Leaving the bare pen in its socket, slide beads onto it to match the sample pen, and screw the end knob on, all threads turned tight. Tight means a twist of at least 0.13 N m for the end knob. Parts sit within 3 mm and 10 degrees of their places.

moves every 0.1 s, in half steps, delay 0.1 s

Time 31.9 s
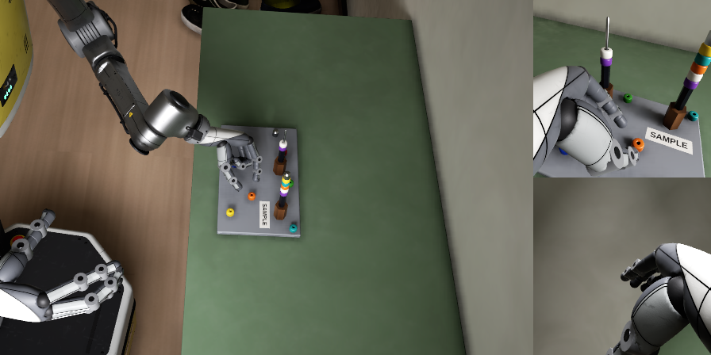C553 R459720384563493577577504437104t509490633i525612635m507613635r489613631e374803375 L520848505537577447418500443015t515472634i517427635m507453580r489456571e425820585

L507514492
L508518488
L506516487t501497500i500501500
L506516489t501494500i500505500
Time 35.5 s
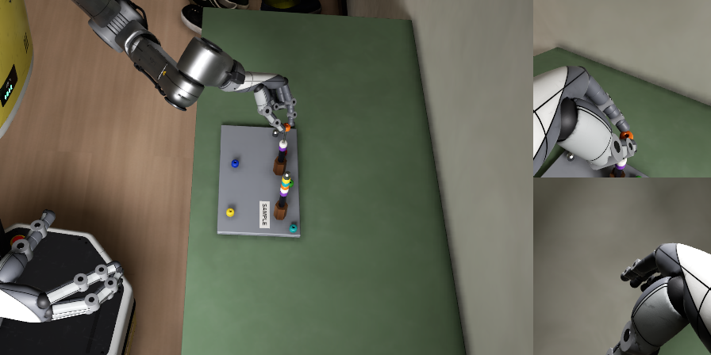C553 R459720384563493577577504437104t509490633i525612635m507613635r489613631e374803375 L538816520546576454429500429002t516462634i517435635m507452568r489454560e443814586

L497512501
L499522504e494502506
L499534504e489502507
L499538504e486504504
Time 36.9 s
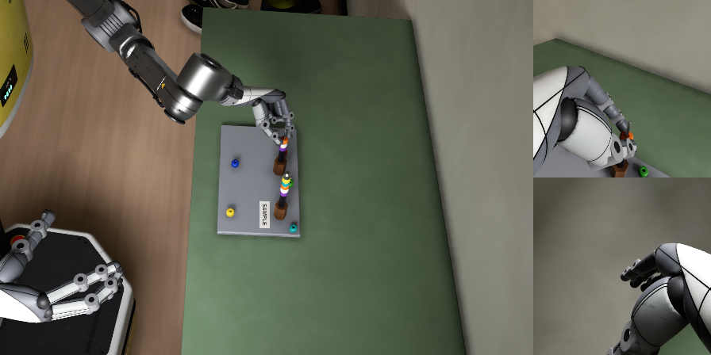C553 R459720384563493577577504437104t509490633i525612635m507613635r489613631e374803375 L538827520546576454429500429004t516463634i517434636m507452568r489454560e439815587

Lt500501500i500499500
hold
Lt499504500i499496500
Li500496500
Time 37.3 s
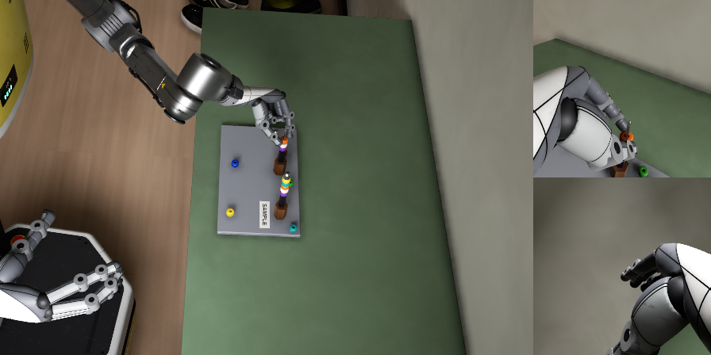C553 R459720384563493577577504437104t509490633i525612635m507613635r489613631e374803375 L538827520546576454429500429007t516465634i517432636m507452568r489454560e439815587

Lm500500502r500501503
Lt500502500i500499500m500503505r500502506
L501488496501502503500t499503500i499499500m500502508r500503507
L508470488506506506500i499498500m499500507r500501506
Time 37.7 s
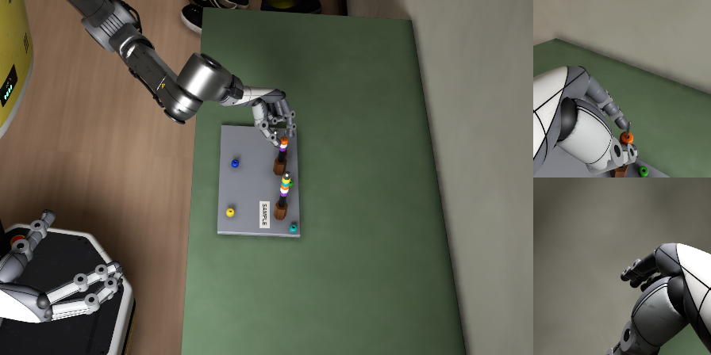C553 R459720384563493577577504437104t509490633i525612635m507613635r489613631e374803375 L538827520545577454429500429011t515469634i517429636m507454572r489456565e439815587

L516456478511512510500m499499505r500500505
L520450471518518515500m500499504
L522452465523522518500r500500502
L520456460525522519500e594452473
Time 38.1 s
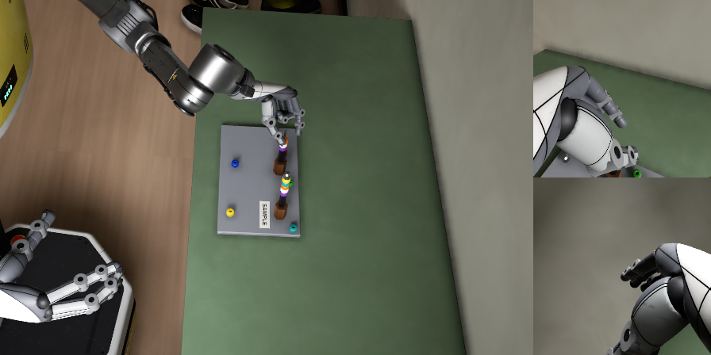C553 R459720383563493577577504437104t509490633i525612635m507613635r489613631e374803375 L541818515534584458423500437014t515471634i516427636m507453579r489456571e449812584

L519464451527524520500
L519468437528524518500
L521476418528524516500
L524484403529524514500
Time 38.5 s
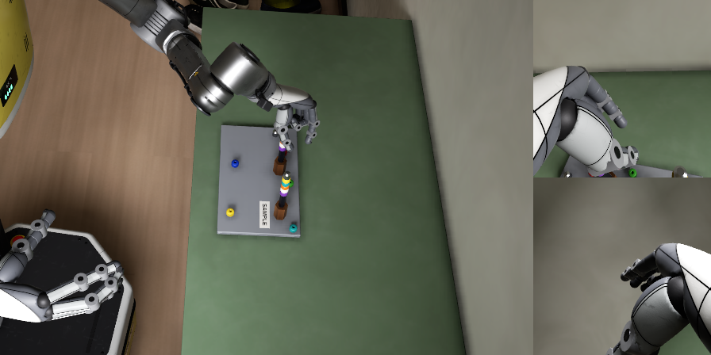C553 R459720384563493577577504437104t509490633i525612635m507613635r489613631e374803375 L545812504516594472413500451015t515471634i516427636m507453580r489456571e468802576

L524510403529524514500e564450410
L521542414528522511500e546458420
L513572437528522510500
L501594458529524508500
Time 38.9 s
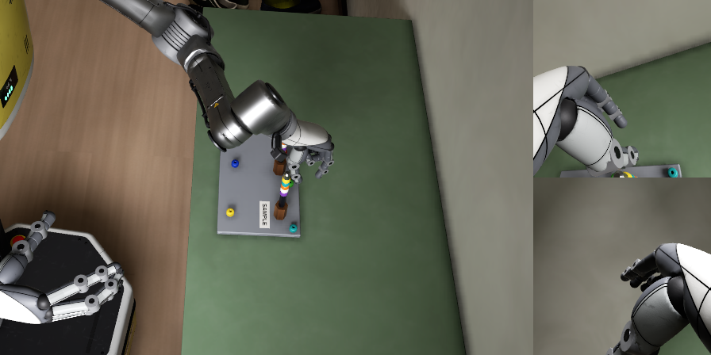C553 R459720383563493577577504437104t509490633i525612635m507613635r489613631e374803375 L550818485503600491406500466015t515471634i516427636m507453580r489456571e481792558

L491606476529524508500
L484610484528522505500
L483598488524520504500e491508470
L484576492518516502500e493506477
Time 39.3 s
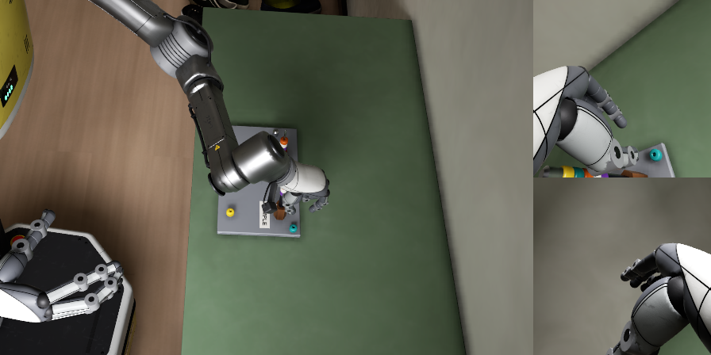C553 R459720384563493577577504437104t509490633i525612635m507613635r489613631e374803375 L548839480497599513402500481015t515471634i516427636m507453580r489456571e481792548

L487546496511510499500
L492520499504504499500
hold
hold
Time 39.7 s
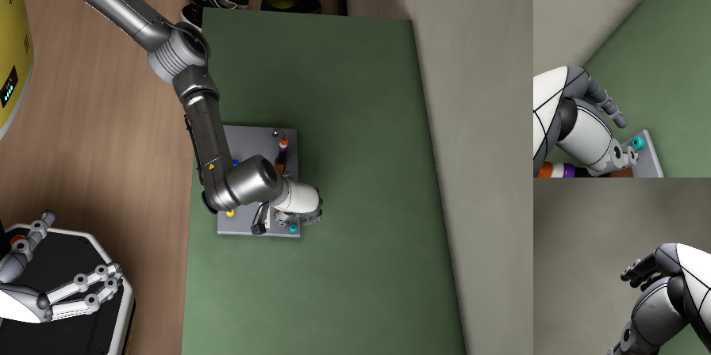C553 R459720384563493577577504437104t509490633i525612635m507613635r489613631e374803375 L546848479498598521401500488015t515471634i516427636m507453580r489456571e480793545

hold
L497506503
L496512505
L496516505
L496516505t500498500i500503500
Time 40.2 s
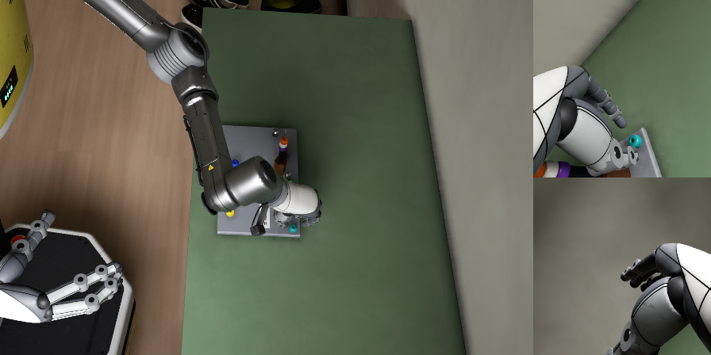C553 R459720383563493577577504437104t509490633i525612635m507613635r489613631e374803375 L546850480498598521401500488015t515471634i516427636m507453580r489456571e479794545

L496516505t501495500i500506500
L499514504t501495500i500506500
Lt501495500i501506500
Lt501496500i501506500
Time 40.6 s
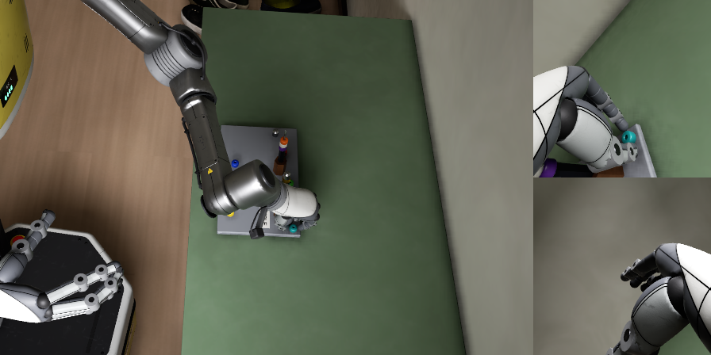C553 R459720384563493577577504437104t509490633i525612635m507613635r489613631e374803375 L546853480498598521401500488006t516466634i517433636m507453580r489456571e478795544

L497498503t501495500i501506500
Lt500498499i500504499
Lt500493498i501509497m500500499r500500499
Lt501489496i502513495m500500496r500500497
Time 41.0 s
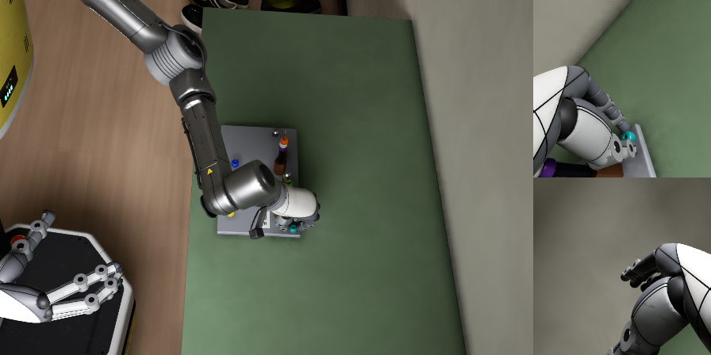C553 R459720383563493577577504437104t509490633i525612635m507613635r489613631e374803375 L546853480498598521401500488004t516464634i517435636m507453580r489456571e478795545

L499498502t501488496i503515495
L502490501t501489497m500500497r500500497
L504480499t500490497i502514495m500500497r500500497
L513466500t500489496m500500497r500500497
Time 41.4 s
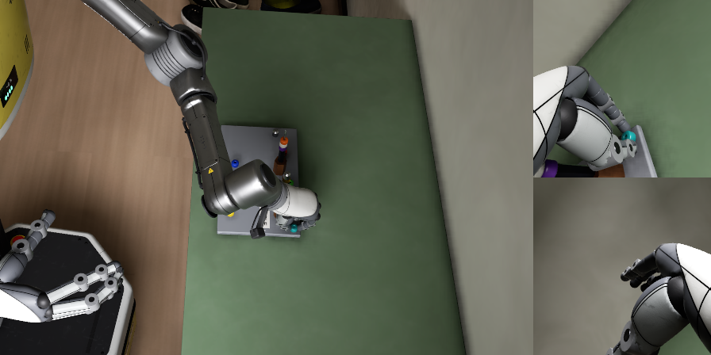C553 R459720384563493577577504437104t509490633i525612635m507613635r489613631e374803375 L546852480498598521401500488003t516464634i518437636m507453576r489456567e479795544

L520454504500502500500t501488496m500500497r500500497
L530438517500510500500t501487496i501511496m500500497r500499497e530468523
L540424531500520500500t501487496m500500497r500499497
L538420551500528500500t501487496m500500497r500499497
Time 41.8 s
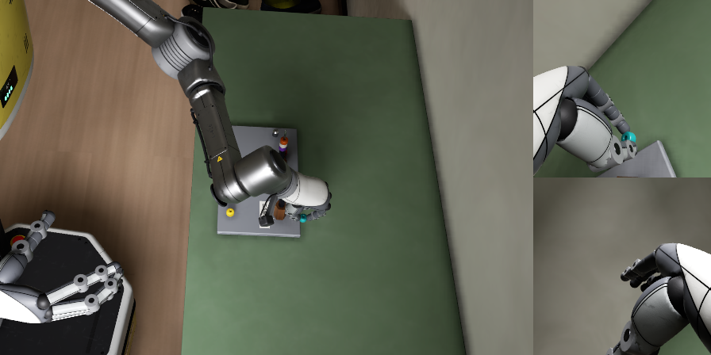C553 R459720383563492577577504437104t509490633i525612635m507613635r489613631e374803375 L552842482499598521400500492003t516464634i517438635m507453572r489456563e482791546

L524422565497532501500t501487496i502511496m500500497
L508426577497534501500t501487496m500499498r500499499
L493430582500532500500t501487496r499498499e507468610
L479436582500530500500t501487496
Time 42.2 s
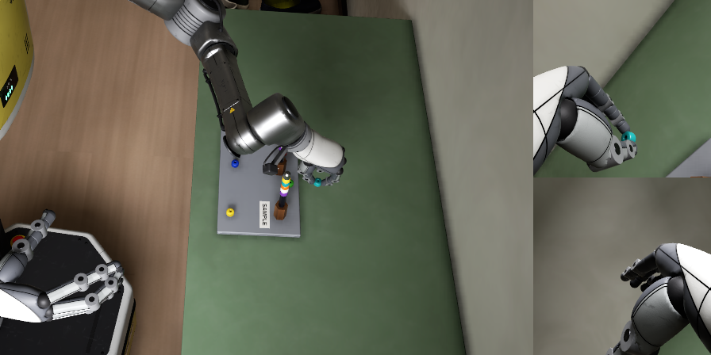C553 R459720384563492577577504437104t509490633i525612635m507613635r489613631e374803375 L556826495504598520401501516003t516464634i517437635m507452568r489454561e487784565

L466442581499528502500t501487496
L454456581499520502500t501487496
L447472577501512503500t501487496
L454490562501506503500t501487496
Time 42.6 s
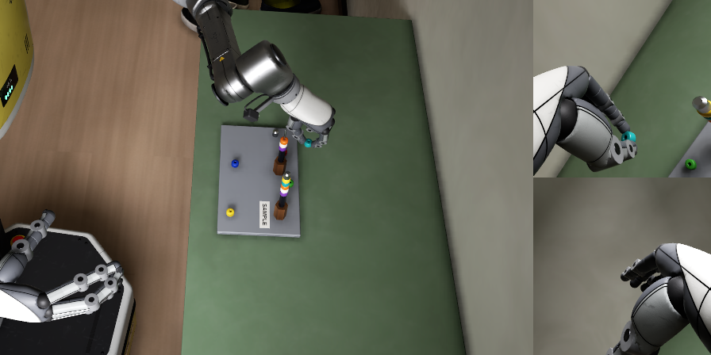C553 R459720384563492577577504437104t509490633i525612635m507613635r489613631e374803375 L549815511508598519405501532004t516464634i517437635m507452568r488453560e484779587

L464500545t501487496
L480504523
hold
hold
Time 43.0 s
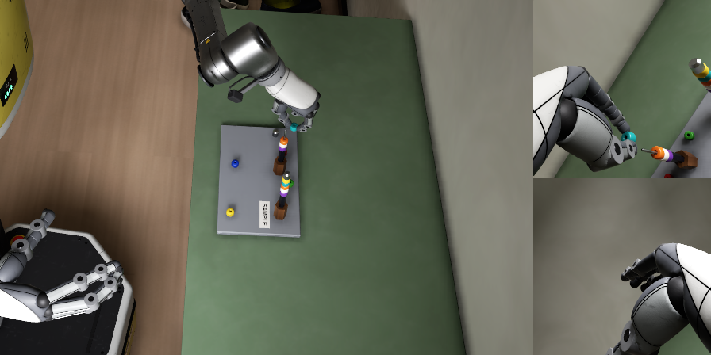C553 R459720384563493577577504437104t509490633i525612635m507613635r489613631e374803375 L543815519507598519406500534004t516464634i517437635m507452568r488453560e478779598

hold
L488500504
L482500504e497498508
L479500506
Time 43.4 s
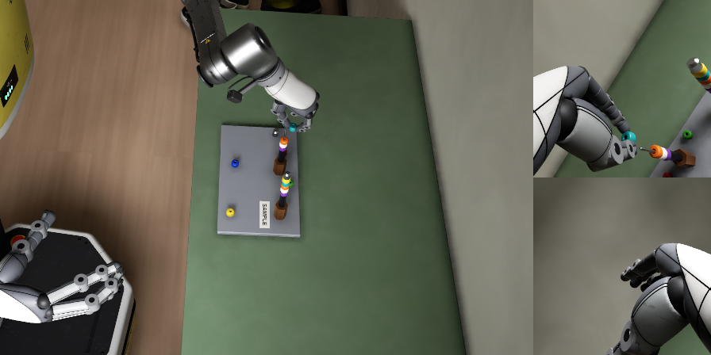C553 R459720384563493577577504437104t509490633i525612635m507613635r489613631e374803375 L541815519507598519406500534004t516464634i517437635m507452568r488453560e478779598

L482500504
L487502502
L496504501
L497506501
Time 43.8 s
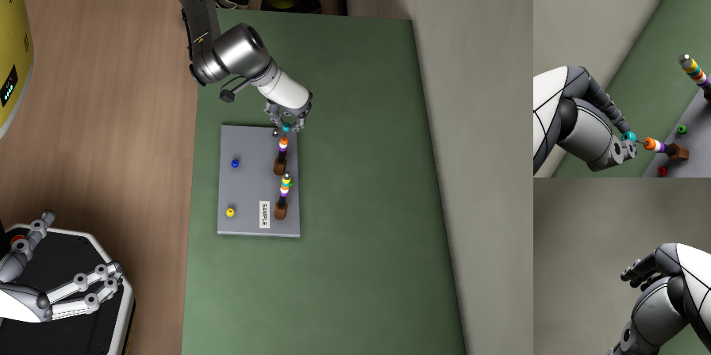C553 R459720384563493577577504437104t509490633i525612635m507613635r489613631e374803375 L539816519507598520406500534004t516464634i517437635m507452568r488453560e477780599

L499508504
L497510503
L497512501
L497518501
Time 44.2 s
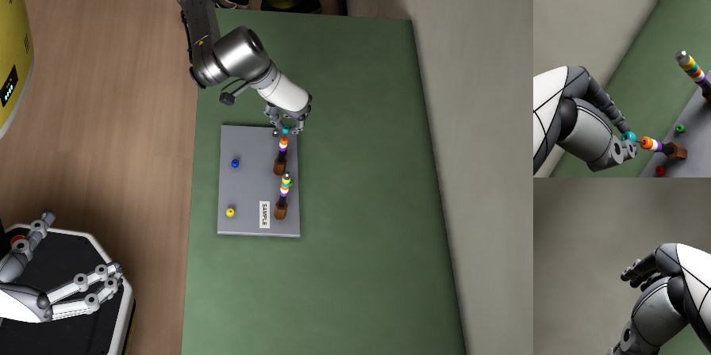C553 R459720384563493577577504437104t509490633i525612635m507613635r489613631e374803375 L539818519507598520406500534004t516464634i517437635m507452568r488453560e477780599

L499524502
L499526504
L497522501
L497512501
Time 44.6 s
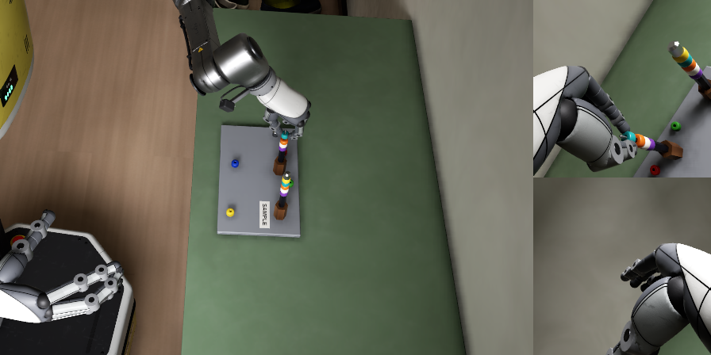C553 R459720384563493577577504437104t509490633i525612635m507613635r489613631e374803375 L539823519507598520406500534004t516464634i517437635m507452568r488453560e475783599

hold
hold
hold
Lt501490497i501508497
